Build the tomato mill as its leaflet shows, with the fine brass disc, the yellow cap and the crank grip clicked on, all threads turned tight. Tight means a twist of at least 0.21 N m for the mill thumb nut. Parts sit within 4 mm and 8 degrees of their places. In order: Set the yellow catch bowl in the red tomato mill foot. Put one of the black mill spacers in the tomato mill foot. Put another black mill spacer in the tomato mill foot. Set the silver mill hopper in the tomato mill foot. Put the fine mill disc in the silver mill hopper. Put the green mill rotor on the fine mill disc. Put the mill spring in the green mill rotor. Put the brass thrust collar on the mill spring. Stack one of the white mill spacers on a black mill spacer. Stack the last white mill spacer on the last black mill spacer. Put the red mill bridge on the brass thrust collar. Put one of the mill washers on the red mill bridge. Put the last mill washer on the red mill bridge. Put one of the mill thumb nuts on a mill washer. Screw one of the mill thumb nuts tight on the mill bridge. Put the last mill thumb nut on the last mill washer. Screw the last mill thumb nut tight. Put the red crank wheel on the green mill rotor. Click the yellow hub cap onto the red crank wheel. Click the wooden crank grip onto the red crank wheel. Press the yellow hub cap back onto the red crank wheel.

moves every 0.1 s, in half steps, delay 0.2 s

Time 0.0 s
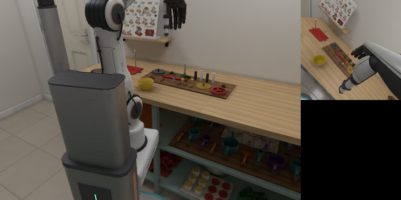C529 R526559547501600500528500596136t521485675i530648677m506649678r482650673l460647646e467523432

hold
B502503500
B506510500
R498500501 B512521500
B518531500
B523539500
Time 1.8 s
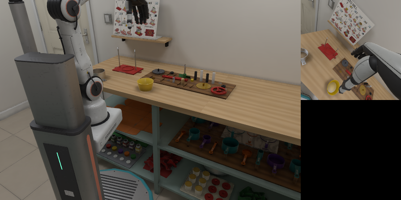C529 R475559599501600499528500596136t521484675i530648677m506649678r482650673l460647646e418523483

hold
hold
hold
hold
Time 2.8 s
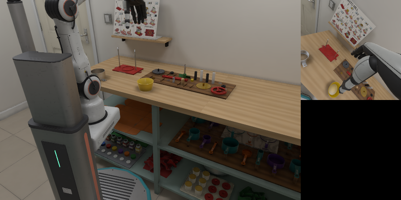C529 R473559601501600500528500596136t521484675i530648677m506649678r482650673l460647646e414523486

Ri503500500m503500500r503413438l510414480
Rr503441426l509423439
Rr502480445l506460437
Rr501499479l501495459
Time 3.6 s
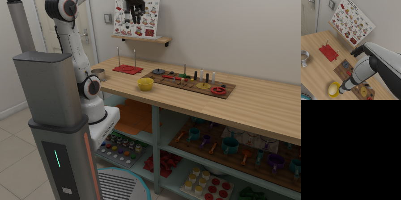C529 R473559601501600500528500596136t521484675i533648677m509649678r486557595l470555588e414523486

R520544481t500507501i501495500m500495500
R529570475m500495500
R531586472
R531592472i500499500
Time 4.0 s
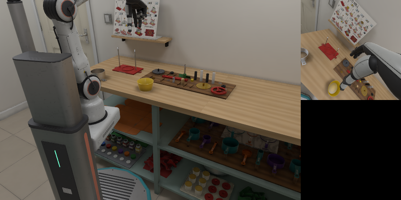C529 R476566598501600500528500596124t522493677i534639678m509640678r486557594l469556585e413523485

R529598470
R529600470500500500500t500500499
R524594470i500499500m500499500
R522596471t500505501i500497500m500497500r500501498l501500497
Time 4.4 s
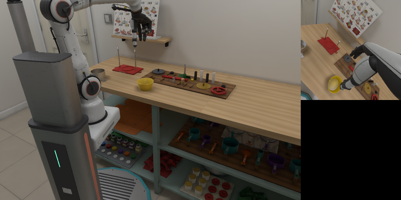C529 R483587592500600500528500596122t522494677i534637678m509637678r486557594l469556585e410523484

R518596471t500501500i499500500m501500500r500501500l501500500
R515600470i500501500m500501500r500500501
R512600471i500502500m500502500
R511600474
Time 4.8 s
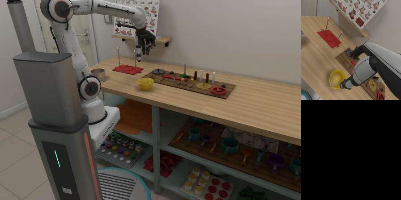C529 R487608586500600500527500596118t522497677i533636678m509636678r486557593l470556584e409523485

R507598480502500499500
R504590483
R500576489
R500552496499500498500
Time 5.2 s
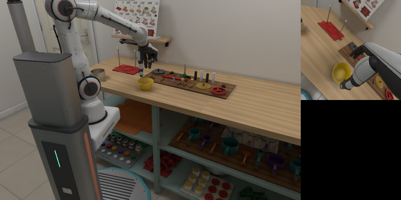C529 R489629581500600500527500596120t522495677i534637678m509637678r486557594l470556585e412523489

R500524500
R500508500
hold
hold
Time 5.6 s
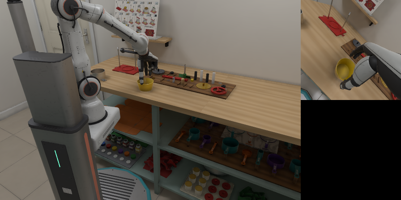C529 R489639580500600500527500596120t522495677i534637678m509637678r486557594l470556585e416522492

hold
hold
R499516498
R499534498500498500500
R499542498
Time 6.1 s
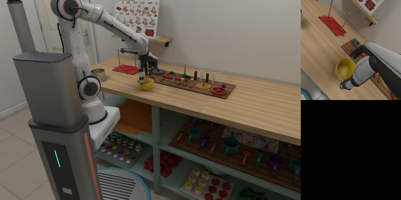C529 R489639580501600500527500596120t522495677i534637678m509637678r486557594l470556585e416522492

R502536499
R502520499
hold
hold
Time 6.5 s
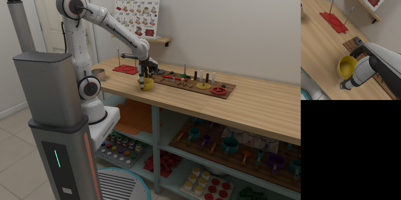C529 R489647580500600500526500596120t522495677i534637678m509637678r486557594l470556585e420522496

hold
hold
Rt500504500i500495500m500495500
hold
Rt500504500m500495500
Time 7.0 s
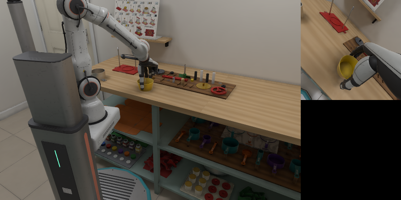C529 R489648580500600500526500596120t522496677i534637678m509637678r486557594l470556585e421522496

Rt500504500i500495500m500495500
Rm500495500
Rt500504500i500495500m500495500
Rt499503500i500495500m500495500
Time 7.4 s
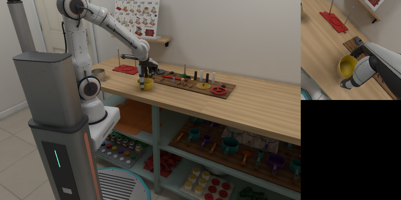C529 R489648580500600500526500596107t522501677i534630678m509630678r486557594l470556585e421522496

Rt499503500i500495500m500495500
Rt500503500i500495500m500495500
Rt500499500i501500500m501500500
Rt500504500i500499500m500499500r500500499l500500499
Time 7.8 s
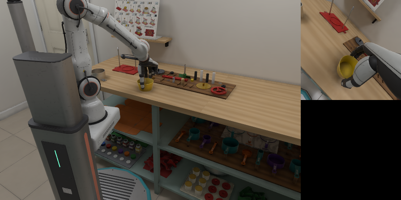C529 R489648580500600500526500596098t521504677i534624678m509624678r486557594l470556585e421522496

Rt500510500i500497500m500497499r500500496l500500496
Rt501513500i499494500m500494499l501500496
Rr500500496l501501496
Rt501512500i499491500m500491499r500500496l501501496
Rr499500496
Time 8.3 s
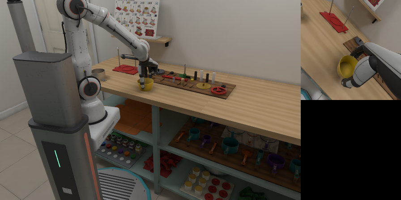C529 R489648580500600500526500596096t521507677i534624678m509624678r486557590l470556581e421522496

Rr499500496l500501497
Ri499493500r500501496l500501497
hold
Rt500513501m500493500r500501496l500501497
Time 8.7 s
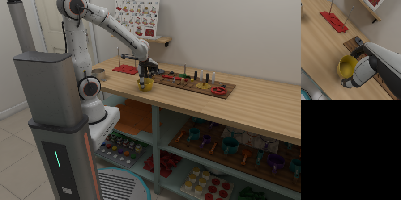C529 R489648580500600500526500596096t522506676i534623678m509623678r486557586l470557577e421522496

hold
hold
Ri500493500r499502498l500501498
R499498498
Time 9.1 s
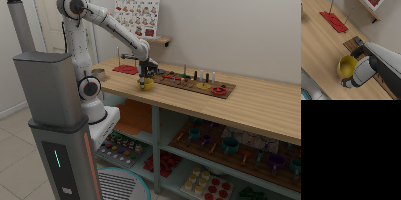C529 R489648580500600500526500596096t522506677i534623678m509623678r486558581l469558574e421522496

hold
Rr500502499
R498496501
R499482503
R496466510
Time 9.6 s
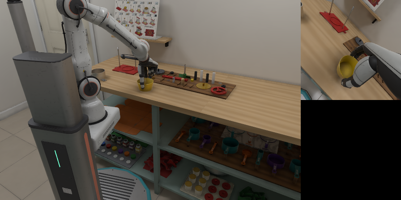C529 R489648580500600500526500596096t522506677i534623678m509623678r486560580l469559572e421522496

R485454530500496500500
R469448550500494500500
R450448562500492500500
R437452566500490500500
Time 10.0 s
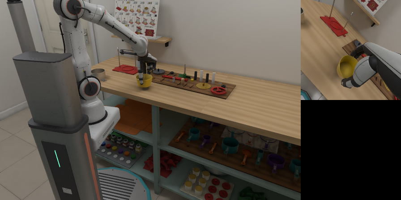C529 R487640585501600500525500597096t522506677i534623678m509623678r486561579l469559572e418522494

R428458565500488500500
R424462562501488502500
R422468563503488501500
R424472567503488501500
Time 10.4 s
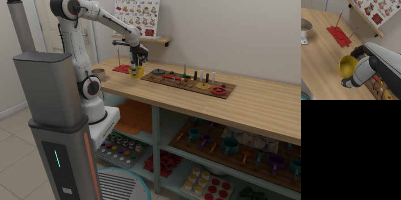C529 R473630599502600499517501598096t521506677i534623678m509623678r486561579l469559572e417522491

R429476573502488504500
R438480580502488504500
R447488590503490501500
R457492594503490501500
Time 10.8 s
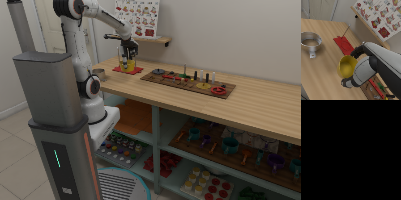C529 R458625614501600499509501600096t522506677i534623678m509623678r486561579l469559572e419522494

R469496602503490503500
R483500603503492503500
R493506601503494501500
R500510602503494501500
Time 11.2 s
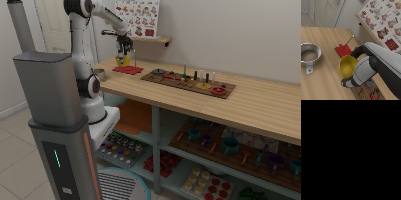C529 R450623635501600499501501600096t522506677i534623678m509623678r486561579l469559572e424523508

R508514601504494500500
R513520599504494500500
R517526586
R518534573504498500500
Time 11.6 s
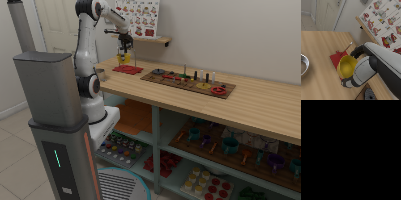C529 R450626657501600498496502600096t522506677i534623678m509623678r486561579l469559572e429529529

R515542546
R510548518
R508548503504500500500
R506544498
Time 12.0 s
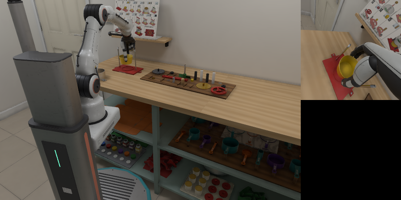C529 R452634671501600499495501600096t521506677i534623678m509623678r486561579l469559572e433538544

R503528497
hold
hold
hold
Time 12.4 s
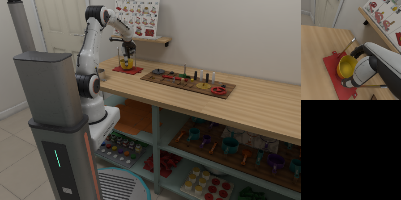C529 R453641671501600500494500600096t521506677i534623678m509623678r486561579l469559572e434540546

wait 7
R504504494
R507510491
R507514491
R502512495
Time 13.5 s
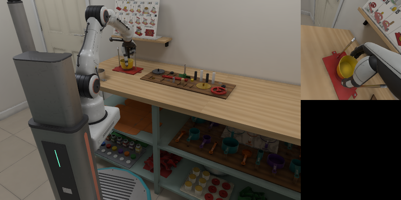C529 R453642671501600500495500600096t522506677i534623678m509623678r486561579l469559572e434540546

R499508498
hold
hold
Rt500507500i499497500m500497499
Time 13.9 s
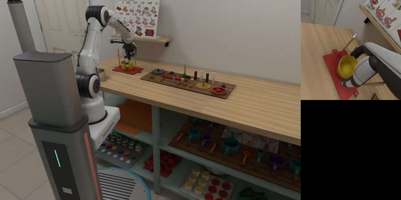C529 R454645670501600501495499600096t521506677i534623678m509623678r486561579l469559572e434540546

Rt501500500i500499500m500499500
Rt500499500i500501500m500501500
Rt500499500i500502500m500502500
Rt500498500i500503500m500503500
Rt500498500i500503500m500503500
Rt500493500i500509500m500509500r500500504l501498504
Rt500495500r500498505l500498504
Rt500498500r500497510l501497508
Rl500499505
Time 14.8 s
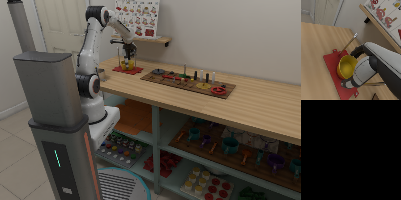C529 R453645670501600500495500600106t521501677i534629678m509628678r486561580l469559573e434540546

Rr500500505
Rr500500503l501500502
R501490497r500500503l501500502
R501478497l501500502
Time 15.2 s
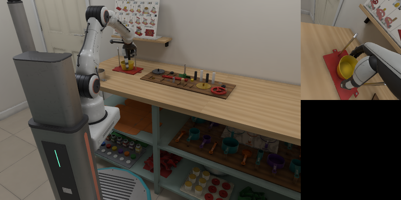C529 R453645670501600500495500600114t521499677i534634678m509634678r486558590l469556580e434540546

R501466497502500499500r500499502l500500503
R499462498
R499470498
R502484499l501499501
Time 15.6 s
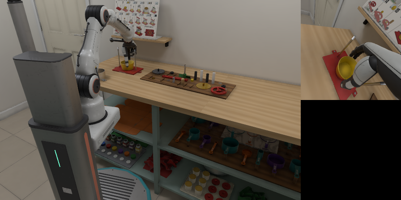C529 R454641670501600501495499600114t521499677i534634678m509634678r486558593l470556583e434539545

hold
R501498497
hold
R501486497t500506500i500494500m500494500
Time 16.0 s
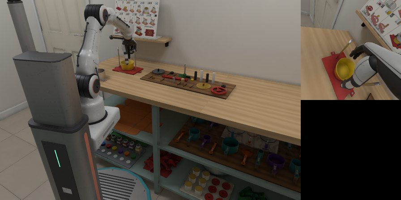C529 R454637670501600501495499600114t521499677i534634678m509634678r486557594l470555585e434538544

R503466497t500511500i500488500m500489500
R517448493500502500500t500512500i500488500m500488500
R538440486500504500500t500511500i500488500m500488500
R563442480500508500500t500511500i500488500m500488500
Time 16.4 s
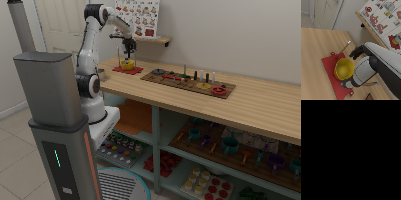C529 R454634670501600501495499600103t522504677i534628678m509628678r486557594l470555585e433538543

R585450471498510501500t500510500i500488500m500488500
R596466464498512501500t500510500i500488500m500488500
R598474461500512500500t500509500i500488500m500488500
R598482459500512500500t500509500i500488500m500488500
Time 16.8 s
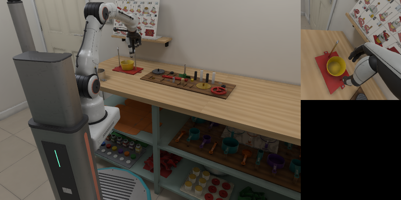C529 R466623666501600501500499600073t522518677i534612678m509613678r486557594l470555585e436535539

R597486457498512501500t500509500i500488500m500488500
R601492455497514499500t500510500i500488500m500488500
R598496454499514498500t500510500i500495500m500495500
R595498453499512498500t500511500i500495500m500495500
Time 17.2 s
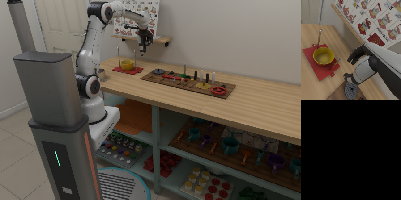C529 R488619658500600501509499600047t522529677i534598678m509598678r486557594l470555585e441535535

R596500451499512498500t500501500
R596502449499514498500t500503499i499494499m500495499r500501498l500501498
R594504450500514500500t500503500i500499500m500499500r500501500l500501500
R594504450499512498500t500505499i500499499m500499499
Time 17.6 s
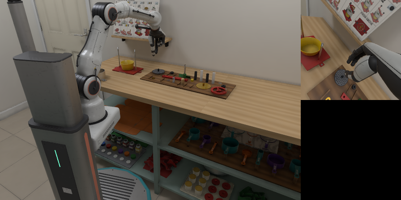C529 R509618648501600500519500598028t522540677i534590678m509590678r486557594l470555585e447536533

R593508448499512498500t500508498i500498499m500497499r500500498l500500498
R592508446499514498500t500502500i500501500m500501500r500500501l500499500
R590510447500514500500t500502500i500499500m500499500r499500500
R590510445499514498500t500504499i499498500m500498499r500500498l501500498
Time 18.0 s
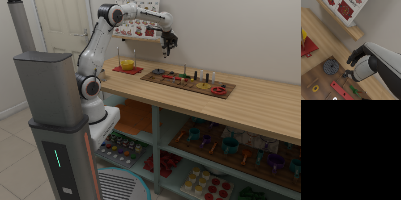C529 R529620637501600500528500596022t522544676i534587677m509588677r486558593l470556584e454538531

R593512441499514498500t500499500i500501500m500501500r500500501l500500501
R589512443499512498500t500498501i500502501m500502501
R589514443499512498500l500500502
R586514442499514498500
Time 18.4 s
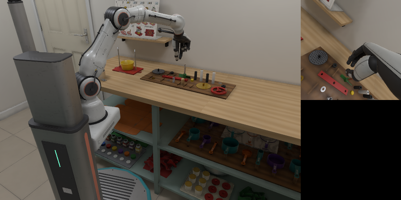C529 R549622625500600500538500592017t522548675i533586677m509586677r486557592l470556582e462541529

R587516439499514498500
R585518440500514500500
R583520439500512500500
R581522440499512498500
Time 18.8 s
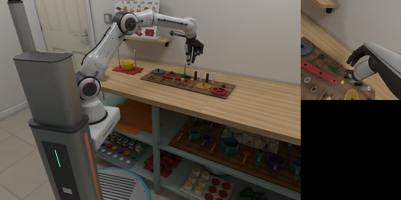C529 R569626612500600499547501588023t522544677i534588678m509589678r486557594l470555585e472547527

R578524439499512498500
R565524449499510498500
R545524463501508497500
R524516479
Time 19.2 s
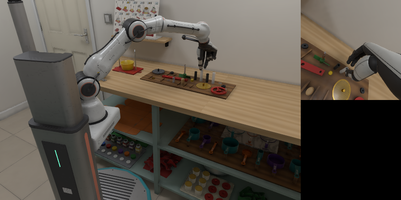C529 R587631600499600499555501584023t522544677i534588678m509589678r486557594l470556585e482555525

R509506490499502498500
hold
hold
hold
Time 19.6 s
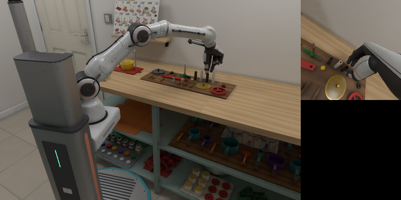C529 R594635594499600499558501582023t522544677i534588678m509589678r486557594l470556585e486559524

hold
hold
R496496500
R494496500
hold
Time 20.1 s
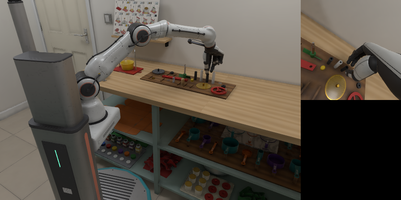C529 R594635594500600499558501581023t522544677i534588678m509589678r486557594l470556585e486559524

hold
hold
R497510499
R496524500501500497500
R496532500
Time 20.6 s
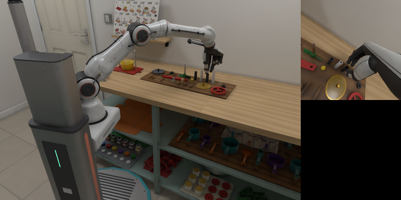C529 R594635595500600499558501581023t522544677i534588678m509589678r486557594l470556585e485559524

R496526500
R497514499
hold
hold
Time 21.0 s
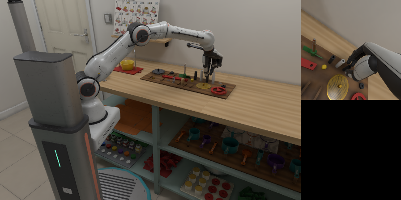C529 R593641595501600499558500582023t522544677i534588678m509589678r486557594l470556585e485559524

hold
R497498499
Rt500505500i500494500m500495500
hold
Rt500505500i500494500m500495500
Rt500504500i500494500m500495500
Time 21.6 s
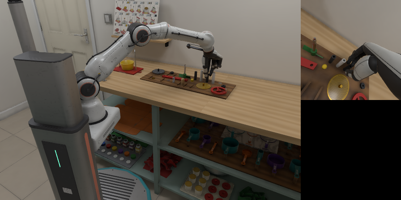C529 R593642595501600499558500581018t522547677i534586678m509586678r486557594l470556585e485559524

Rt500504500i500494500m500495500
Rt499500500i500499500m500494500
Rt500505499i499498499m500498499r500500499
Rt501510497i499496498m500497498r500500496l501501497
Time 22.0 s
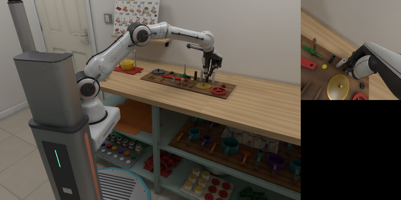C529 R593642595501600499558500581010t522549677i534580679m509581679r486557594l470556585e485559524

Rl501501496
Rr500500496
Rt501510497i499494498m499495497r500500496l501501496
Rr500500496
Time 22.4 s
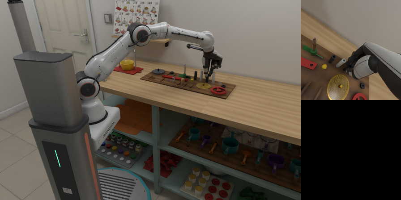C529 R593642595501600499558500581008t522551677i534580678m509581678r486557590l470556581e485559524

Rr500501496l500501497
Rr500501496l500500497
Rt502510497r499501496l500501497
R497484499i498494498m500495499r499501496l500501497
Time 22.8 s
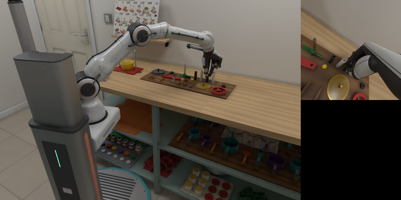C529 R593642595501600499558500581007t521552676i534579678m508580677r486558586l470558577e485559524

R497462499r499501496l500501497
R496434500t502511497i498493498m500495498r500501497l500501497
R494414500r500502498
R480406509t502512496m500495497
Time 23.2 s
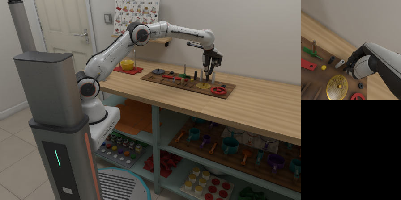C529 R593637595501600499558500581007t521552676i534579678m508580678r486559581l469559574e485558524

R458408518i499492497r499502499
R436418529
R422430537i498492497
R416442542
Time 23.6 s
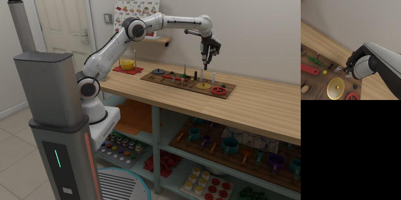C529 R587618598501600500558500581006t521552676i534579678m509580677r486561579l469559572e480553524

R409450547
R407458548499502503500
R404464549
R405468549
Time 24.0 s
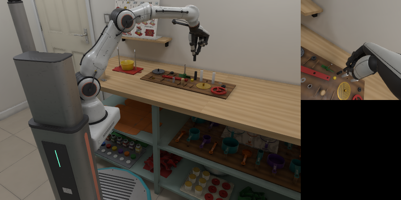C529 R569607607501600500558500581006t521552676i534578678m509580677r485561579l469559572e468542524

R405472549
R402474550
R402476550
R402480550
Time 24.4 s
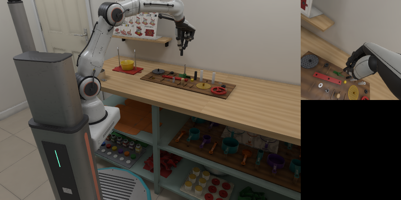C529 R549601618501600499559500581006t521552676i534578678m509580677r485561579l469559572e455535524

R404482549t504513496m500495498
R402484550
R402486550
R402490550501502502500
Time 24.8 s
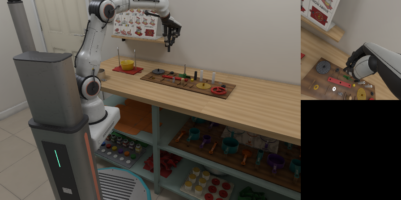C529 R528597630501600499559500581006t521552676i534579678m509580677r485561579l469559572e446531523

R400488551
R401492548
R401494548
R402494546
